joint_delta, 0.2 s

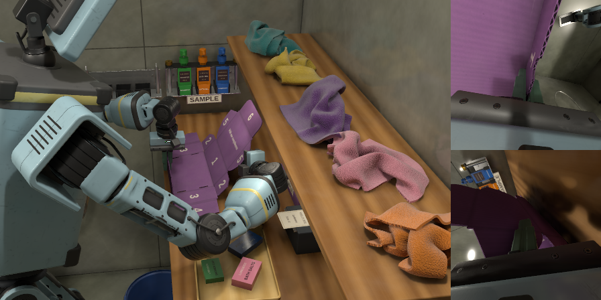R joints 57 25 -36 70 107 -59 19, 591 -94 97, 21 93 -30, -15 -27 -95, 0. L joints 65 25 -58 95 53 -103 -61, 464 134 15, -4 2 -100, -89 45 4, 3. Torso joints 469. Base. Camera -268 -1134 937, 52 68 -51, 80 -61 1

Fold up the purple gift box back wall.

R502500500500499500501501 L498496498489501504497502
